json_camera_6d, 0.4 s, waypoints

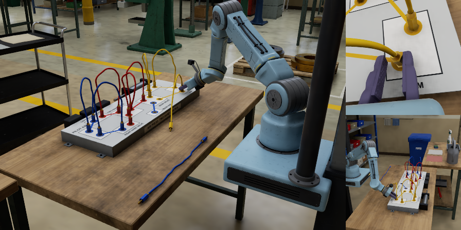R 55 -140 1786, -73 31 61, 50 -36 79, 24. Base. Camera 685, 1 -91 -42
{"arm": {"position": [0.055, -0.140, 1.786], "rotation": [-0.460, -0.881, -0.110, 0.500, -0.360, 0.788], "gripper": 0.024}, "base": [0.000, 0.000, 0.000]}

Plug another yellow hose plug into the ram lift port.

{"arm": {"position": [0.064, -0.150, 1.776], "rotation": [-0.461, -0.881, -0.108, 0.498, -0.357, 0.790], "gripper": 0.026}, "base": [0.000, 0.000, 0.000]}
